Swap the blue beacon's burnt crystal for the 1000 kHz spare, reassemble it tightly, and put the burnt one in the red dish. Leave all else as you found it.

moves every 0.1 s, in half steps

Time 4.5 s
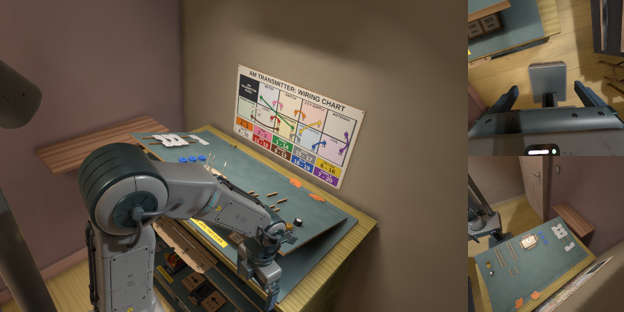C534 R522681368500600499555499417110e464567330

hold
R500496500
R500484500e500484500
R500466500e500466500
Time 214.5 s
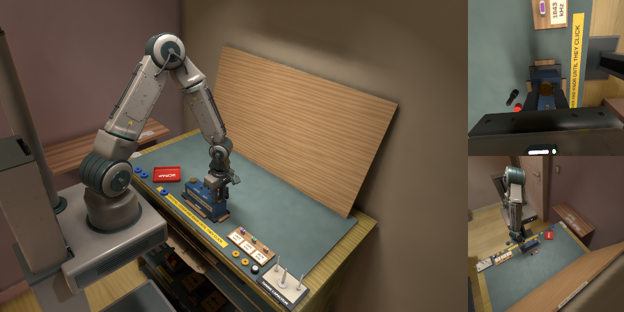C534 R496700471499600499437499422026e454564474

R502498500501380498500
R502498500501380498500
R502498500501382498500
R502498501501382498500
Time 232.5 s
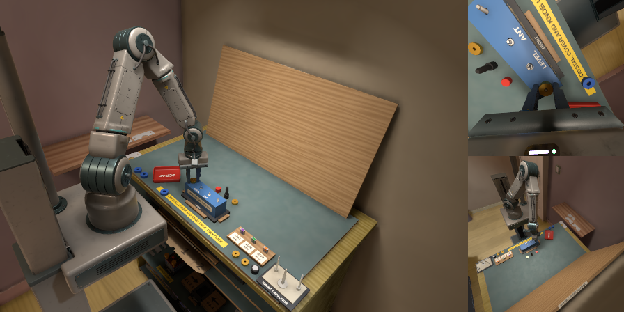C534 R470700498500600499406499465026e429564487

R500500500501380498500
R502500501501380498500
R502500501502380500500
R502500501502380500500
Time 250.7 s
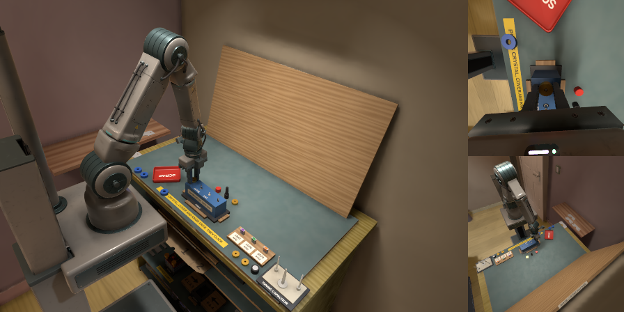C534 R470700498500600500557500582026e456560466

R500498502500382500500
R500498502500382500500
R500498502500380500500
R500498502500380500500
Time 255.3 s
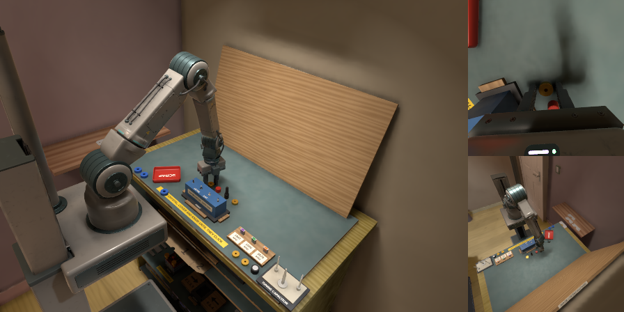C534 R487717514500600500585500552037e469579481

R500440498
R499410494
R496400484500498500500
R496420456500490500500
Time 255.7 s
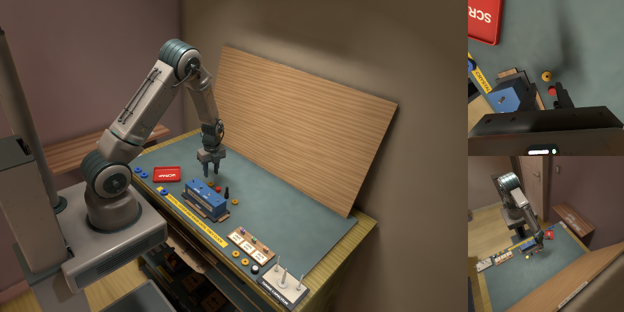C534 R487699512500600501585499553037e464568472

R489452420498484500537
R487480392498478500500
R487496386500474500500
R489512402500478500500
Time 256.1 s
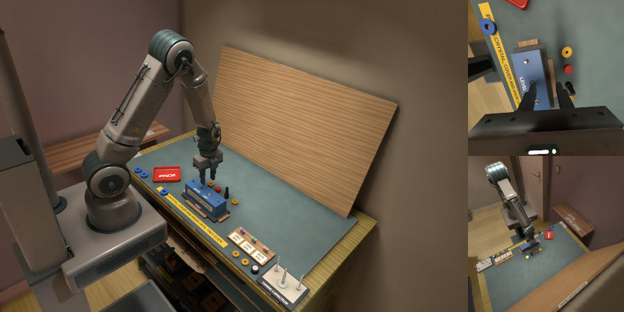C534 R484696491500600500575499566037e461559458

R491524428498484500500
R495520462
R497508486
R500500498500500500500
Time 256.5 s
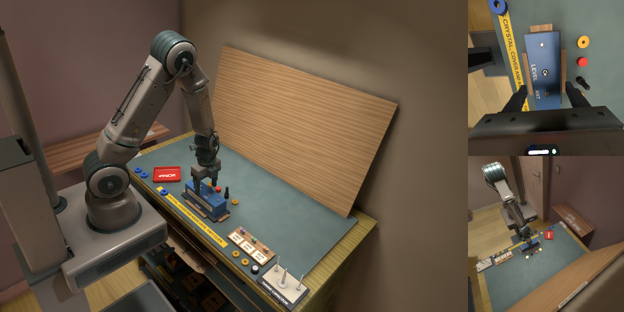C534 R483699484500600500572500570074e463559455

hold
hold
hold
R499500504
R497504507
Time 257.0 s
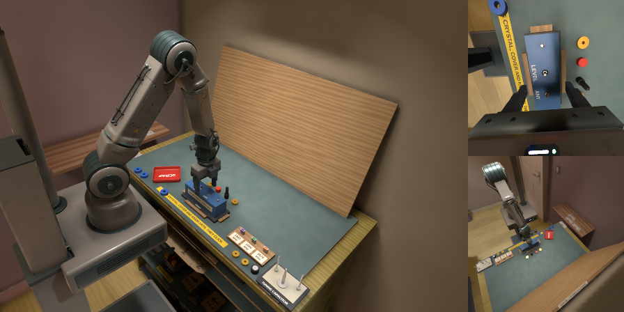C534 R483699484500600500572500570074e463559455

R497522505
R499540502
R500546500
R500540500
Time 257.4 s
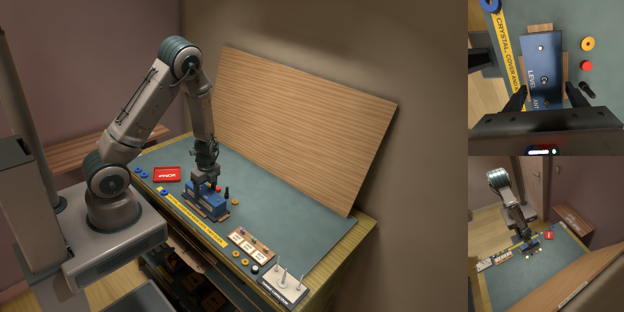C534 R483705485500600500572500570074e466563460

R500522500
R500508500
hold
R500500498500500500479
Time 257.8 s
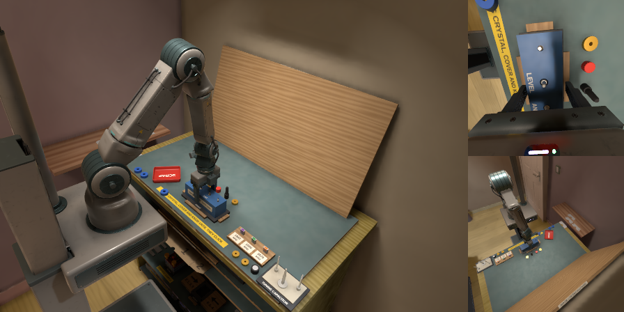C534 R483708485500600500572500570073e467565462

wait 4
R500500500500500500495
hold
hold
R500490500
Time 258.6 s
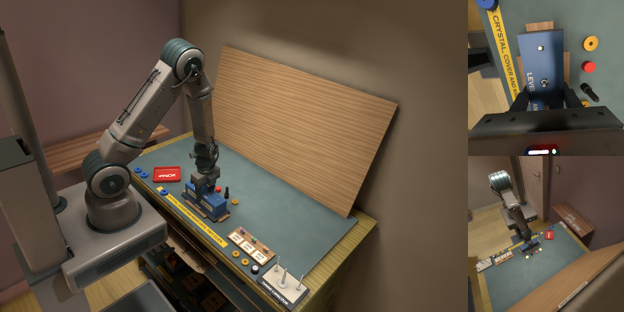C534 R483708485500600500572500570058e467565462

R500476500
R500450500
R500428500
R500412500
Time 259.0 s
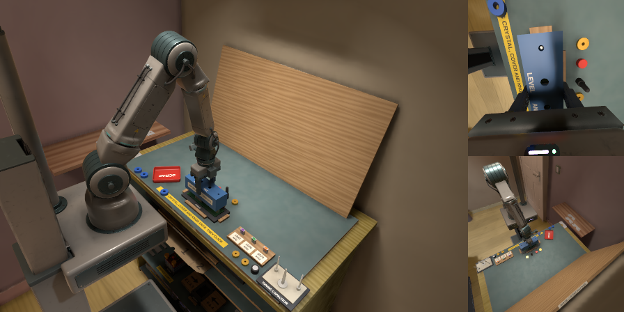C534 R483697485500600500572500570058e463560456

R498412500
R502442508
R507476521
R522496557
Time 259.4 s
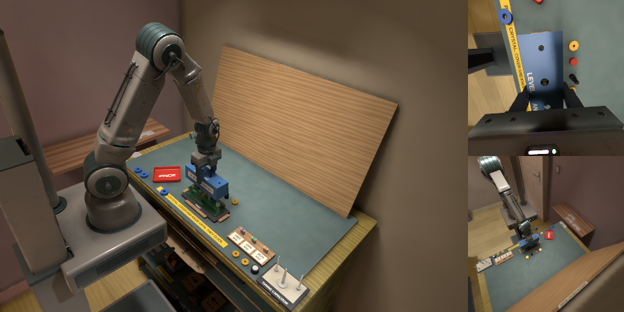C534 R484687488500600500572500570058e456554449

R534500593
R542500616
R543506621
R545534621502500500500
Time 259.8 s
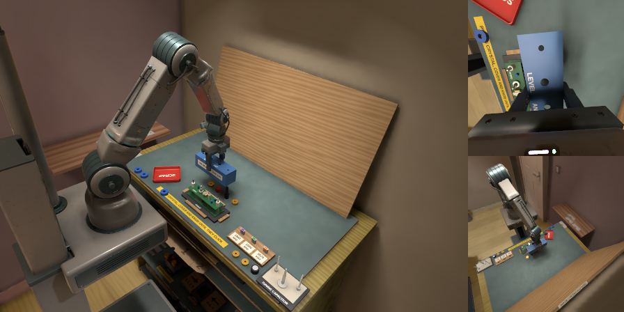C534 R492688511500600499572501570058e463561459

R544568617
R534596593
R523600562
R511576530
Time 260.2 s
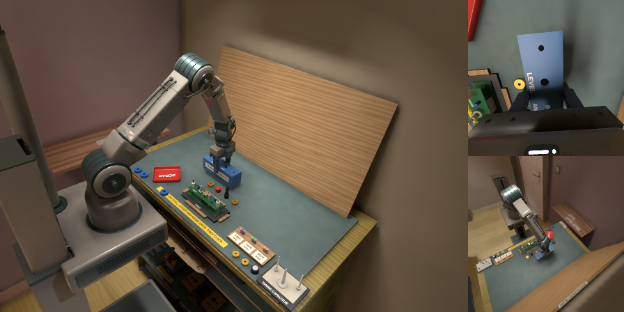C534 R499707528500600499572501570058e473579476

R506546509
R502520500
hold
hold
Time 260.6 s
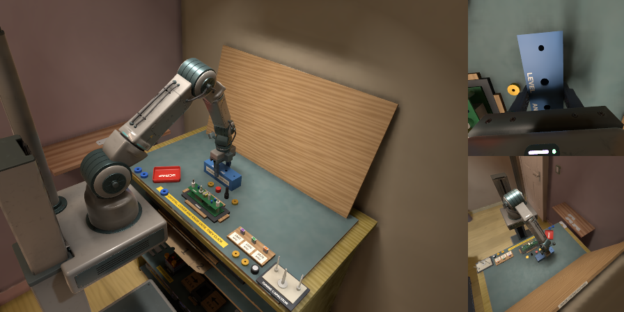C534 R499711528500600500572500570058e475583479

R500502498500500500516
hold
hold
hold
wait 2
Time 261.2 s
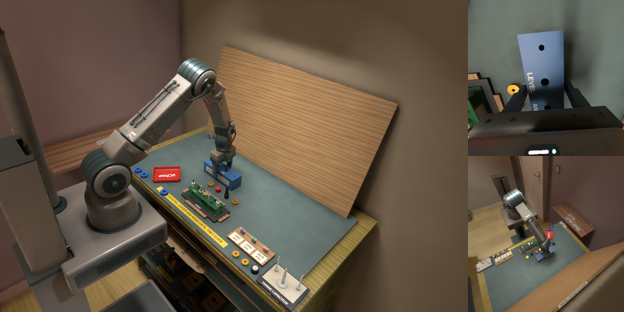C534 R499711528500600500572500570074e475583479

R500470500
R500438500
R498416499
R492420492
